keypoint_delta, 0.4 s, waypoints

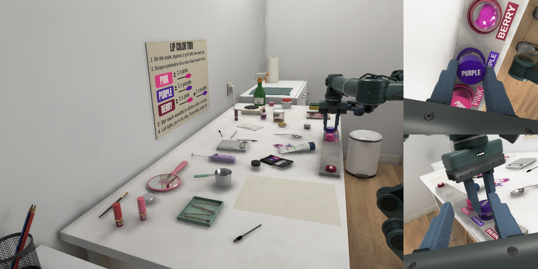R 668 344 1255, -81 1 -59, -59 2 81, 46. L 560 407 1195, 0 100 0, 92 0 -38, 33. Base. Camera 458, -2 32 95, 100 5 0

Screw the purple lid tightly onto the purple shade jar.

R500500500 L500504500470500512530500488 B500499500
